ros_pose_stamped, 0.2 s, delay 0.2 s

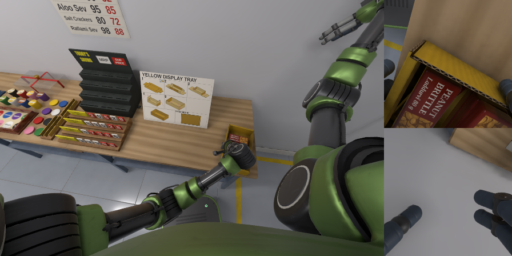R 644 -648 471, 37 25 -89, -29 95 14, 55, tips 0 -37 145, 12 36 146, -12 35 147. L 336 -219 43, 0 1 -100, 100 1 0, 112, tips 0 65 146, 12 -64 147, -12 -64 146. Base. Camera 102 -12 769, 52 -6 -85, -12 -99 0
right_pose: {position: {x: 0.6436, y: -0.6482, z: 0.4711}, orientation: {x: -0.127, y: 0.965, z: 0.102, w: 0.207}}
right_gripper: {position: 0.0553}
right_thumb: {thumb_x: 0.0000, thumb_y: -0.0369, thumb_z: 0.1451}
right_index: {index_x: 0.0115, index_y: 0.0356, index_z: 0.1464}
right_middle: {middle_x: -0.0115, middle_y: 0.0354, middle_z: 0.1466}
left_pose: {position: {x: 0.3358, y: -0.2193, z: 0.0430}, orientation: {x: -0.702, y: -0.712, z: -0.002, w: 0.002}}
left_gripper: {position: 0.1116}
left_thumb: {thumb_x: 0.0000, thumb_y: 0.0647, thumb_z: 0.1455}
left_index: {index_x: 0.0115, index_y: -0.0637, index_z: 0.1466}
left_middle: {middle_x: -0.0115, middle_y: -0.0642, middle_z: 0.1464}
base: {forward: 0.0000, left: 0.0000, turn_left: 0.000}

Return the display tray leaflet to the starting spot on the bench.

right_pose: {position: {x: 0.6438, y: -0.6482, z: 0.4710}, orientation: {x: -0.127, y: 0.965, z: 0.102, w: 0.207}}
right_gripper: {position: 0.0558}
right_thumb: {thumb_x: 0.0000, thumb_y: -0.0371, thumb_z: 0.1451}
right_index: {index_x: 0.0115, index_y: 0.0360, index_z: 0.1464}
right_middle: {middle_x: -0.0115, middle_y: 0.0358, middle_z: 0.1467}
left_pose: {position: {x: 0.3416, y: -0.2209, z: 0.0425}, orientation: {x: -0.703, y: -0.711, z: -0.001, w: 0.002}}
left_gripper: {position: 0.1107}
left_thumb: {thumb_x: 0.0000, thumb_y: 0.0643, thumb_z: 0.1457}
left_index: {index_x: 0.0115, index_y: -0.0637, index_z: 0.1472}
left_middle: {middle_x: -0.0115, middle_y: -0.0622, middle_z: 0.1474}
base: {forward: 0.0000, left: 0.0001, turn_left: 0.000}
